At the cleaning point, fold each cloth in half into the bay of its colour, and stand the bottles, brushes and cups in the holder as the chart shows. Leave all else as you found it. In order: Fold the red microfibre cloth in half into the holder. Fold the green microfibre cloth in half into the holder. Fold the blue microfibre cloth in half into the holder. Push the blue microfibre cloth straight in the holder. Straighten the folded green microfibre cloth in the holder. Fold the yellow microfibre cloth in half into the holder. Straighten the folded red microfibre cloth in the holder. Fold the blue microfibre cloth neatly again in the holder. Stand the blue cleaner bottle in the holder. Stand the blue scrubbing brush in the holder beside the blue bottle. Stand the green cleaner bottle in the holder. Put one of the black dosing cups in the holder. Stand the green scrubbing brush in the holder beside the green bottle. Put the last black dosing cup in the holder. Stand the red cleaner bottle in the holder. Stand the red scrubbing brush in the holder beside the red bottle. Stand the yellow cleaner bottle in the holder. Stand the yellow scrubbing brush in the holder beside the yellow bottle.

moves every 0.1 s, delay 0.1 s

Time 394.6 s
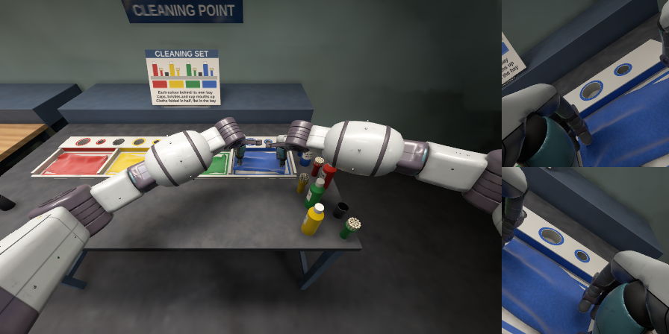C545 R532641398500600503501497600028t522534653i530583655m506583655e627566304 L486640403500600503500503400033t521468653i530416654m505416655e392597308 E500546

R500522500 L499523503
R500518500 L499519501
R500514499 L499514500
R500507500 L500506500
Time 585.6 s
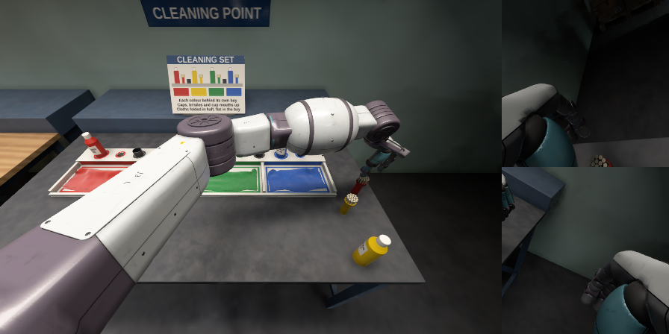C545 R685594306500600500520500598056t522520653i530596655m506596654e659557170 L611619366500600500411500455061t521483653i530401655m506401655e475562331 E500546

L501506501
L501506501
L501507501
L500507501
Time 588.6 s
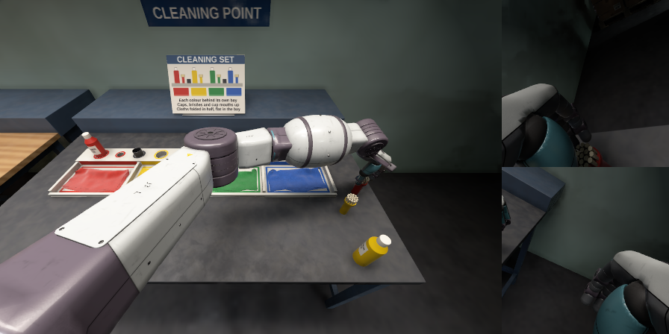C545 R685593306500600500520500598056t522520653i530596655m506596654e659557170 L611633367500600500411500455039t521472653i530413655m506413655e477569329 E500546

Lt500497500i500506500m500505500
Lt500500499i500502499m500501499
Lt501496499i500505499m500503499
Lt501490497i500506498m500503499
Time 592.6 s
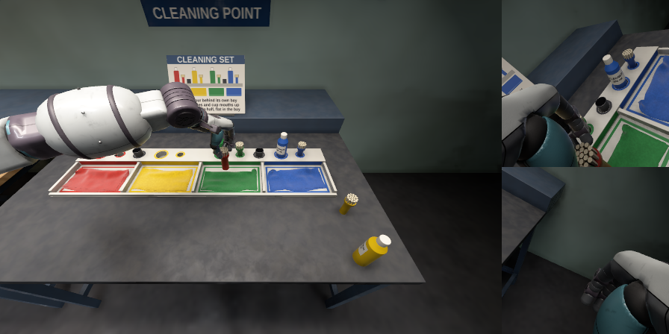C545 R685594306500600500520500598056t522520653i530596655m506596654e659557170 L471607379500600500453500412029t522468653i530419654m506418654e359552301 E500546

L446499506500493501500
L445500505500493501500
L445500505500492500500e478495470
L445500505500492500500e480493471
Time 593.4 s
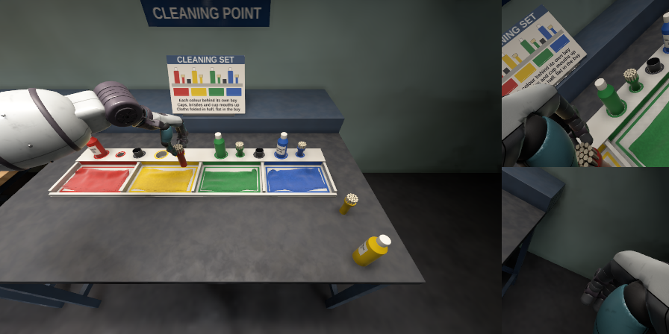C545 R685593306500600500520500598056t522520653i530596655m506596654e659557170 L427607384500600500471500404029t522468653i530419654m506418654e341548277 E500546

L446500506500493500500
L446499506500493500500
L446501506500493501500
L446501506500493501500
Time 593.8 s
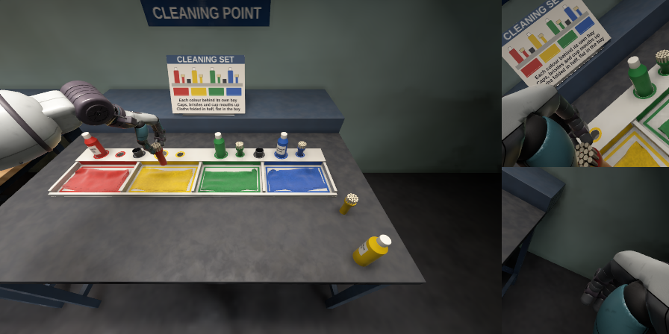C545 R685593306500600500520500598056t522520653i530596655m506596654e659557170 L405606386500600500480500402029t522468653i530419654m506418654e336547267 E500546

L447500508500493500500e493496483
L447501511500493500500e495495488
L449502515500493501500e498497495
L449503519500493501500
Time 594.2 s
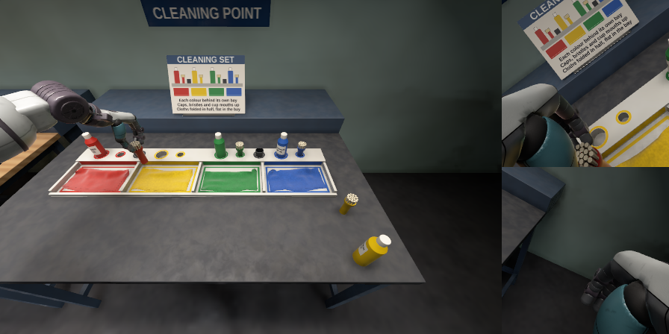C545 R685593306500600500520500598056t522520653i530596655m506596654e659557170 L384607390500600500490500401029t522468653i530419654m506418654e333545261 E500546

L451503522501494500500
L451504524501494500500
L452504525501494501500
L452504525500494501500e506500514
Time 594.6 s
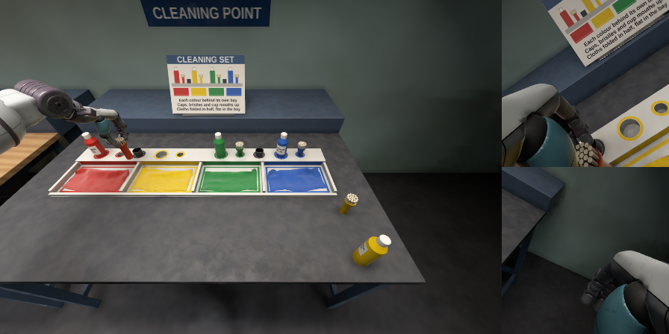C545 R685593306500600500520500598056t522520653i530596655m506596654e659557170 L364608399500600500499500400029t522468653i530419654m506418654e334546262 E500546

L454506525500495501500
L455506527501495501500
L460511530501495501500
L464514531501495501500
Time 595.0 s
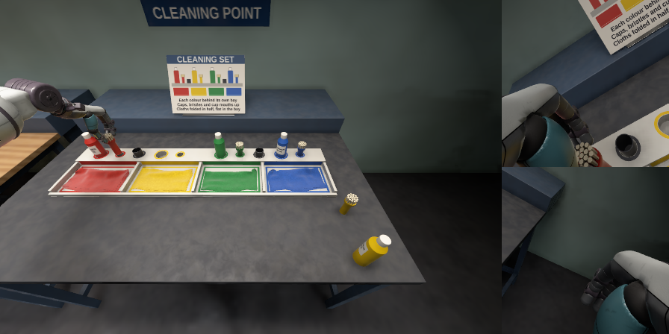C545 R685593306500600500520500598056t522520653i530596655m506596654e659557170 L345611409500600500506500400029t522468653i530419654m506418654e337547269 E500546

L475517528
L485515522500498501500
L495509513
L499502505
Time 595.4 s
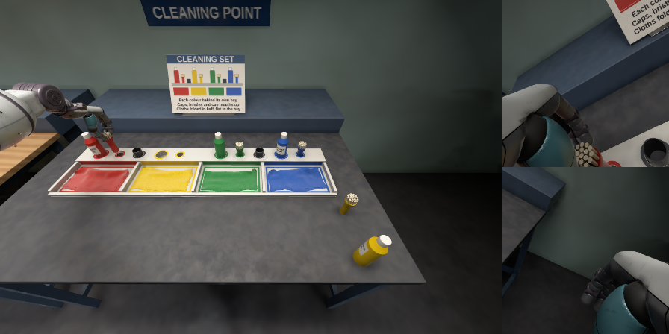C545 R685593306500600500520500598056t522520653i530596655m506596654e660557170 L336617419500600499510499401029t522468653i530419654m506418654e343551280 E500546

hold
L501500500501500501500
hold
hold
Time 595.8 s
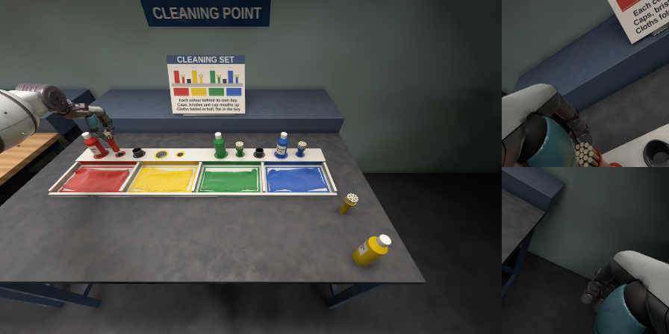C545 R685593306500600500520500598056t522520653i530596655m506596654e659557170 L335617420499600500510500401029t522468653i530419654m506418654e344552282 E500546

L500501501
L500503501
L501504501
L501505502
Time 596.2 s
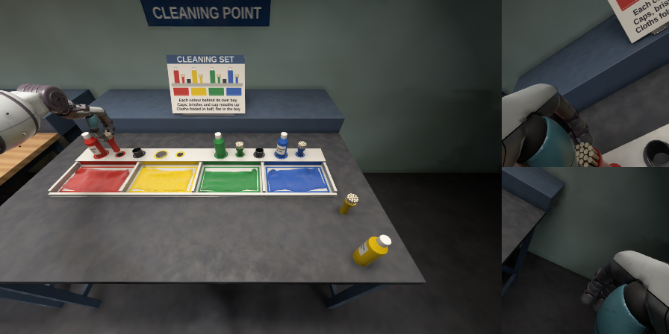C545 R685593306500600500520500598056t522520653i530596655m506596654e659557170 L336618420499600500510500401029t522468653i530419654m506418654e344552282 E500546

L501506502
L501507501e501499502
L501506500
L500505500
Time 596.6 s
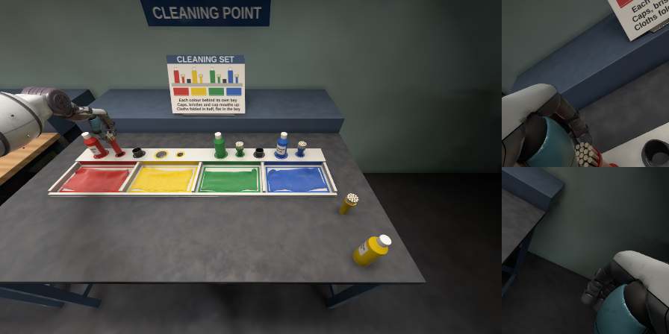C545 R685593306500600500520500598056t522520653i530596655m506596654e659557170 L336620421499600500510500401029t522468653i530419654m506418654e345552283 E500546

L500505500500500499500
L500506500
L500506500
L500507500
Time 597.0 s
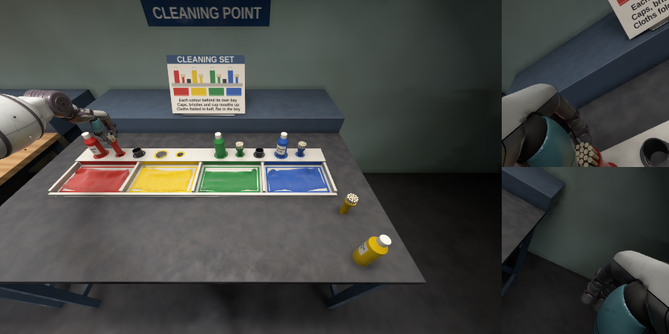C545 R685593306500600500520500598056t522520653i530596655m506596654e659557170 L336622421500600500510500401029t522468653i530419654m506418654e345553283 E500546

L500506500
L500506499
L499506500
L499506500
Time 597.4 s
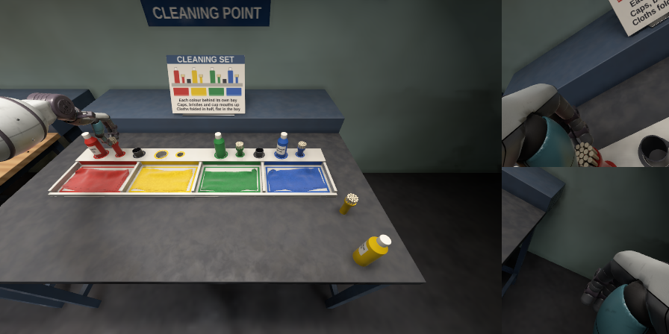C545 R685593306500600500520500598056t522520653i530596655m506596654e659557170 L336625421500600500510500401029t522468653i530419654m506418654e346554283 E500546

L500506500
L501506500
L500506500
L500506500
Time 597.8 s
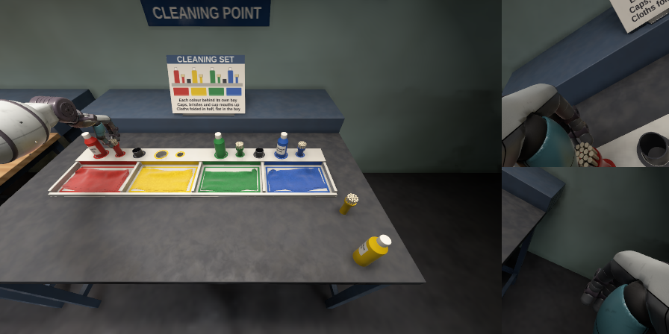C545 R685593306500600500520500598056t522520653i530596655m506596654e659557170 L336628421500600500510500401029t522468653i530419654m506418654e346555283 E500546

L500506500
L501507500
L500506500
L500506500
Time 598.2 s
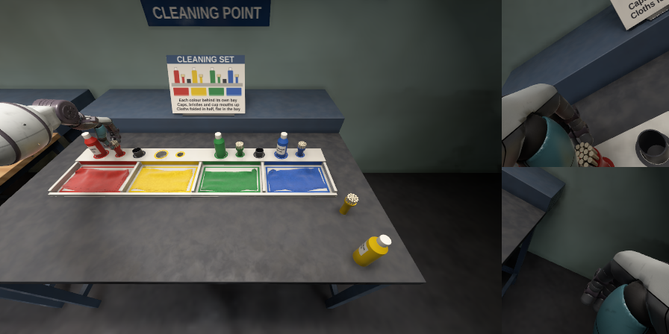C545 R685593306500600500520500598056t522520653i530596655m506596654e659557170 L336630421500600500510500401029t522468653i530419654m506418654e346556284 E500546

L500505500
L501506500
L500500500
hold
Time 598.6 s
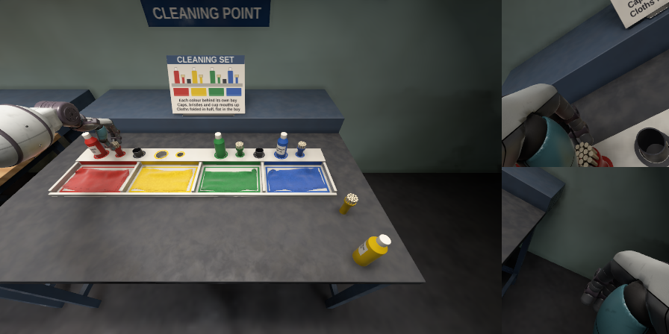C545 R685593306500600500520500598056t522520653i530596655m506596654e659557170 L336631421500600500510500401029t521468653i530419654m506419654e346557284 E500546

hold
hold
hold
hold
Lt501494499i500504499m500502500
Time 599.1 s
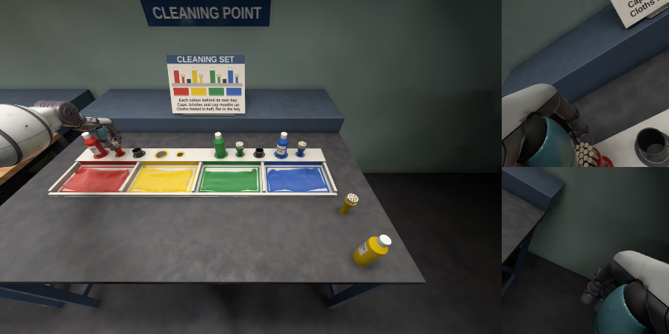C545 R685593306500600500520500598056t522520653i530596655m506596654e659557170 L336631421500600500510500401029t521468653i530419654m506419654e347557284 E500546

Lt500499500i500501500m500501500
Lt500501500i500499500m500499500
hold
Lt500501500i500499500m500498500
Li500498500
Lt500505500i500494500m500494500
Lt500508500i500490500m500491500
Lt500510500i500488500m500489500
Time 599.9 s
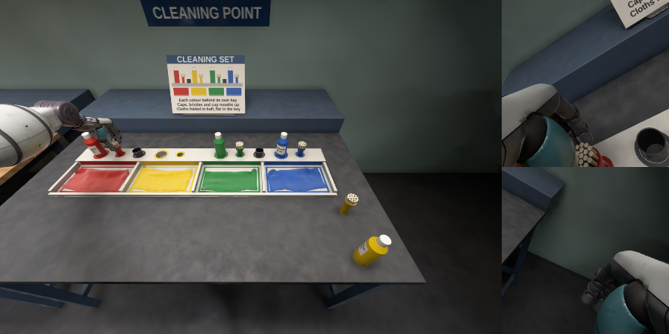C545 R685593306500600500520500598056t522520653i530596655m506596654e659557170 L336631421500600500510500401035t521471653i530416654m506415654e347557284 E500546

Lm500492500
hold
Lt500501500i499499500
hold
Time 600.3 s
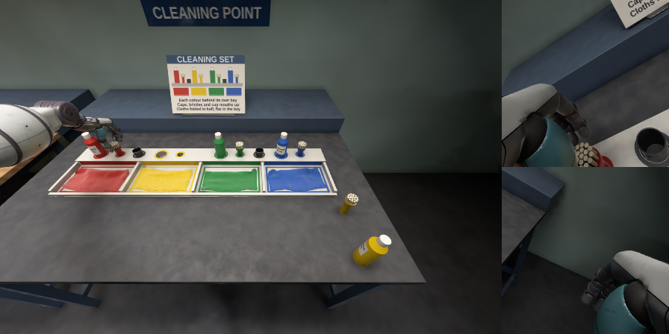C545 R685593306500600500520500598056t522520653i530596655m506596654e659557170 L336631421500600500510500401056t521480653i530404654m506404654e347557284 E500546

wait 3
L500489500
L501477499
L507465495
L514462489500501500500
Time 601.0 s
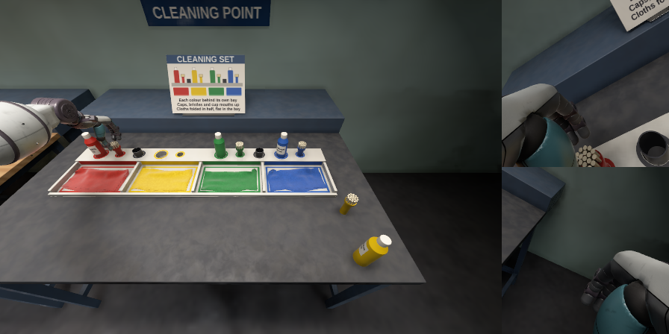C545 R685593306500600500520500598056t522520653i530596655m506596654e659557170 L336627421500600500510500401056t521480653i530404654m506404654e346555283 E500546

L523465483500503500500
L531472479500504500500e486486479
L539483475500506500500e486489477
L543488474499507499500e488491478
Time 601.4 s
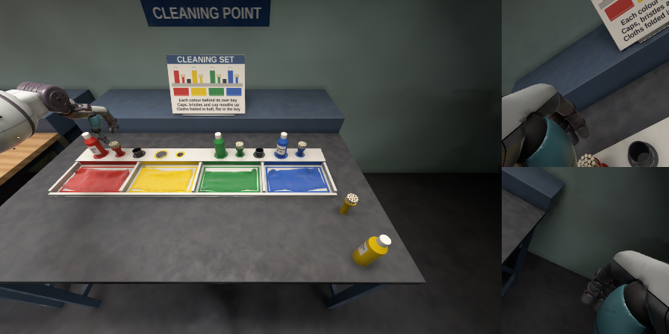C545 R685593306500600500520500598056t522520653i530596655m506596654e659557170 L344614415499600501507501400056t521480653i529404654m506404654e340550276 E500546

L546493472499508499500
L547493473499508499500
L547494472499508499500
L547494472499507499500
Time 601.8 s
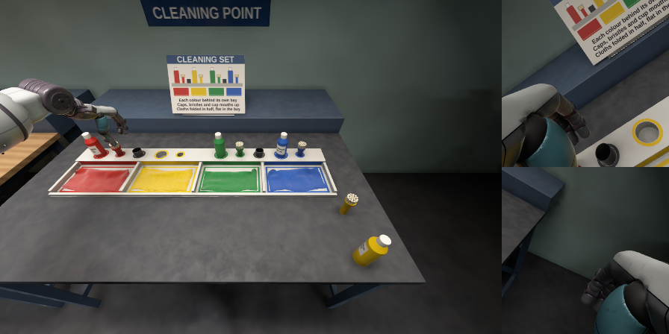C545 R685593306500600500520500598056t522520653i530596655m506596654e659557170 L362609404499600501497501400056t521480653i529404654m506404654e336547267 E500546

L547495473499507499500
L548495474499508499500e496495491
L549496475499509499500
L549496476499509499500
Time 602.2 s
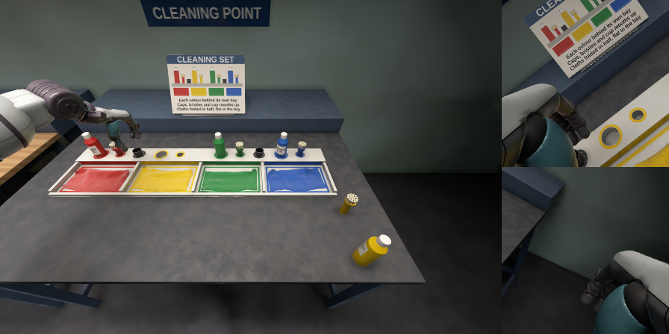C545 R685593306500600500520500598056t522520653i530596655m506596654e659557170 L381607393499600501487501401056t521480653i529404654m506404654e334546262 E500546

L550499477499509499500
L550499478499509499500
L550500478499508500500
L550498478500508500500e502499506
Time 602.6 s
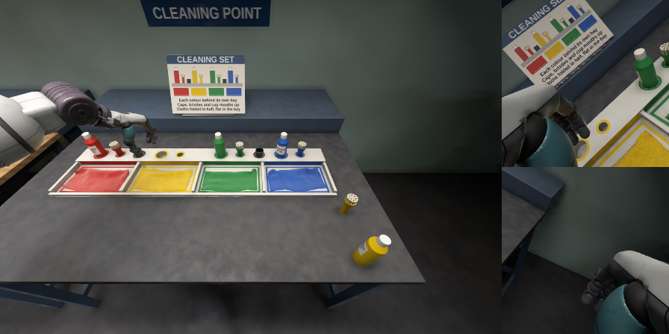C545 R685593306500600500520500598056t522520653i530596655m506596654e659557170 L398606385499600501476501403056t521480653i529404654m506404654e333546262 E500546

L550498478500509499500e504499509
L550498478499509499500e505499512
L550499478499509499500
L550499478499509500500
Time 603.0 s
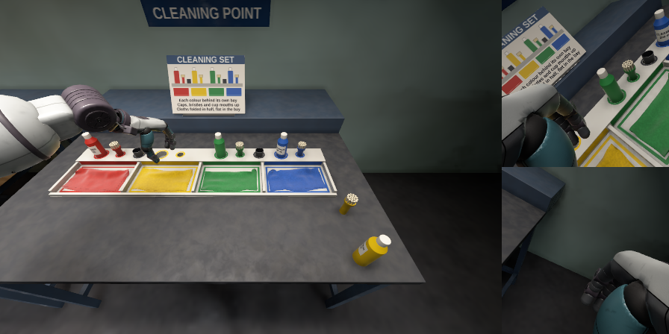C545 R685593306500600500520500598056t522520653i530596655m506596654e659557170 L421605375500600501464500407056t521480653i529404654m506404654e335547265 E500546

L550498479500509500500
L550499479500508500500
L550499478500509499500e511503521
L550499477499509499500i500499500m500499500e513503523
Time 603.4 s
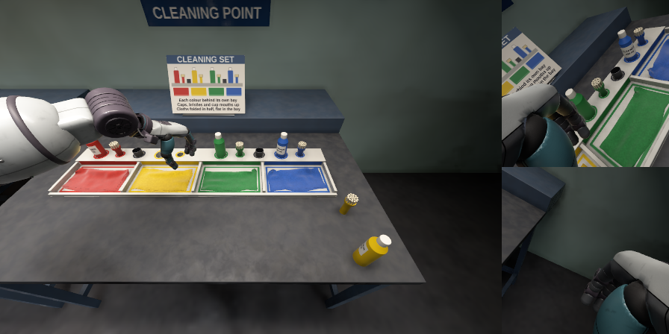C545 R685593306500600500520500598056t522520653i530596655m506596654e659557170 L441605366499600501453500412056t521480653i529404654m506404654e338548272 E500546

L549499478499509500500e514503525
L550498478500508500500t500501500e517504527
L550499479500508500500e519505529
L550498478500509499500i500499500m500499500e521505529
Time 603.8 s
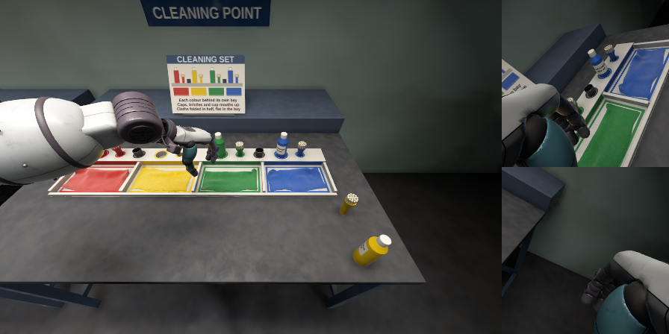C545 R685593306500600500520500598056t522520653i530596655m506596654e659557170 L461604357499600500443500418057t521480653i530403654m506403654e344550282 E500546

L549500478499509500500e523504531
L549498478499509499500t500501500
L550498478500509499500
L550499478500509500500t500501500i500499500m500499500
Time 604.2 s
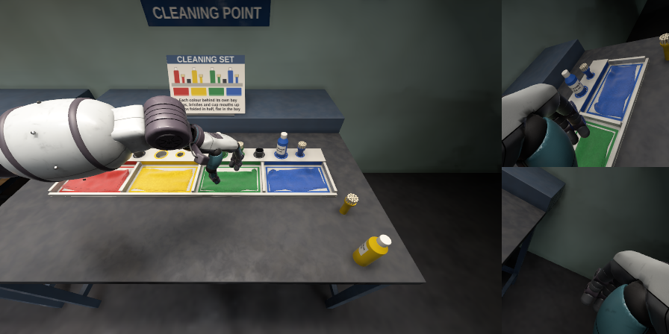C545 R685593306500600500520500598056t522520653i530596655m506596654e659557170 L481604348499600500433500426058t521481653i530403654m506402654e354551294 E500546

L550499478500508500500e534505534
L550499479500508500500t500501500e536503533
L550499478500508499500e537504531
L550499478500508499500t500501500i500499500m500499500e539505530
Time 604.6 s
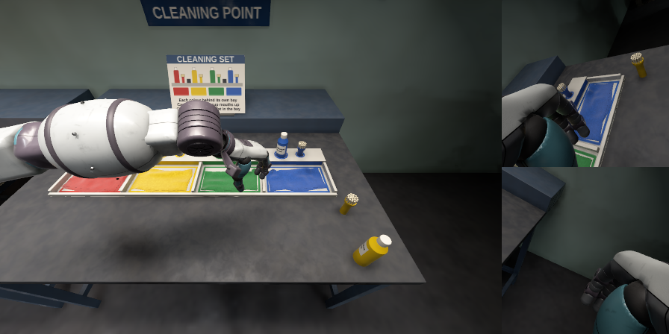C545 R685593306500600500520500598056t522520653i530596655m506596654e659557170 L501603339499600500425500434060t521482653i530402654m506402654e367554307 E500546

L549501478500507500500e543506530
L550501478500507500500t500501500i500499500e546506529
L550502478500507500500e548506527
L550502478500506500500t500501500i500499500m500499500e549506525
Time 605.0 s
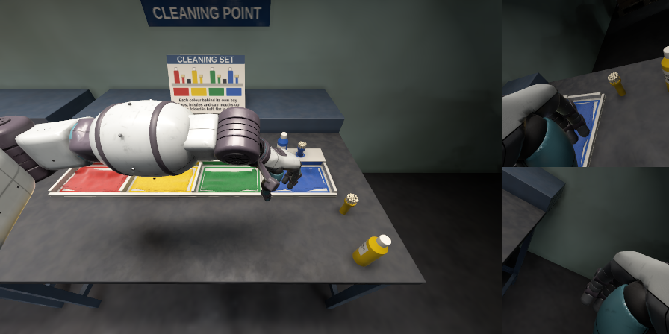C545 R685593306500600500520500598056t522520653i530596655m506596654e660557170 L521603330499600500418500442061t521483653i530401654m506401654e385556320 E500546

L550501478500506499500t500501500e550505522
L550501478500506499500t500502500i500499500e551505520
L549502479500506499500e552505517
L550502478500507500500i500499500m500499500e553505515
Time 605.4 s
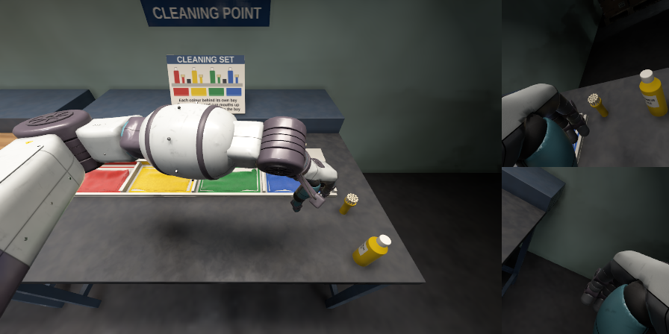C545 R685593306500600500520500598056t522520653i530596655m506596654e659557170 L541604321499600500414500449063t521484653i530400654m506400654e405558329 E500546

L550501478500507500500e553504513
L550501478500506499500i500499500m500499500e553504510
L550502478500506499500i500499500e553504508
L550501478500506499500t500501500i500499500m500499500e553502505
